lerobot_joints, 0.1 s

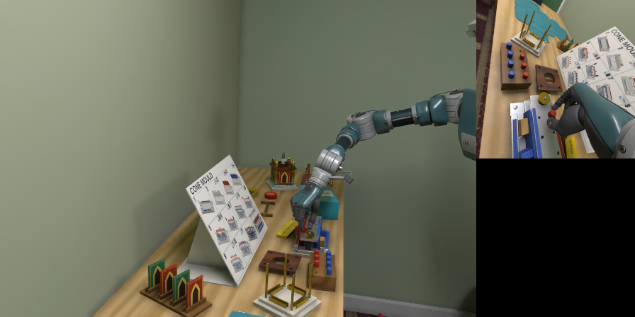R joints 71 30 -94 86 -125 43 -147, 604 8 82, -1 0 -100, 81 59 -1, 8, tips 15 30 124, 15 64 126, 7 44 65, -10 42 58, -22 41 53. Torso joints 761. Base. Camera 877 1297 617, -4 -97 -24, -100 3 3
{"j1.pos": 71.5, "j2.pos": 29.7, "j3.pos": -94.0, "j4.pos": 85.8, "j5.pos": -125.3, "j6.pos": 43.2, "j7.pos": -146.9, "grip.pos": 9, "thumb_x.pos": 14.9, "thumb_y.pos": 30.5, "thumb_z.pos": 124.5, "index_x.pos": 15.1, "index_y.pos": 63.6, "index_z.pos": 125.8, "middle_x.pos": 6.7, "middle_y.pos": 44.3, "middle_z.pos": 65.0, "ring_x.pos": -10.4, "ring_y.pos": 41.5, "ring_z.pos": 58.1, "little_x.pos": -21.8, "little_y.pos": 40.8, "little_z.pos": 52.8, "t1.pos": 760.7, "forward.pos": 0.0, "left.pos": 0.0, "turn_left.pos": 0.0}

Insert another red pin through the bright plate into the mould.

{"j1.pos": 71.5, "j2.pos": 29.7, "j3.pos": -94.0, "j4.pos": 85.8, "j5.pos": -125.3, "j6.pos": 43.3, "j7.pos": -146.9, "grip.pos": 12, "thumb_x.pos": 15.0, "thumb_y.pos": 28.7, "thumb_z.pos": 124.5, "index_x.pos": 14.8, "index_y.pos": 65.5, "index_z.pos": 125.8, "middle_x.pos": 6.6, "middle_y.pos": 43.6, "middle_z.pos": 69.3, "ring_x.pos": -10.4, "ring_y.pos": 40.5, "ring_z.pos": 64.0, "little_x.pos": -21.8, "little_y.pos": 39.8, "little_z.pos": 55.8, "t1.pos": 760.7, "forward.pos": 0.0, "left.pos": 0.0, "turn_left.pos": 0.0}
